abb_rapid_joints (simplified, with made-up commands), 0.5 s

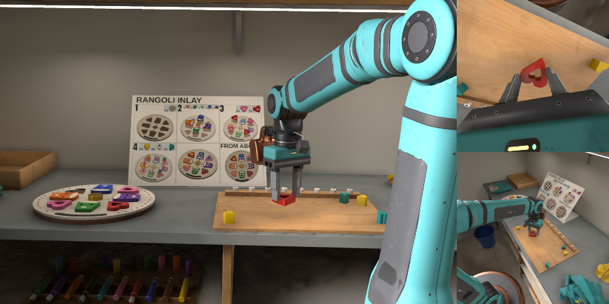R joints -41 -13 122 -1 71 -14, 395 292 65, 0 -1 -100, -82 57 -1, 51. Camera -779 -64 404, 90 39 -19, 40 -92 2
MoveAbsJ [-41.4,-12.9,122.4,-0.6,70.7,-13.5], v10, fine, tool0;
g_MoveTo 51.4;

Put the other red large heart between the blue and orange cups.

MoveAbsJ [-57.1,-0.7,110.7,0.0,70.0,-13.4], v400, fine, tool0;
g_MoveTo 41.6;
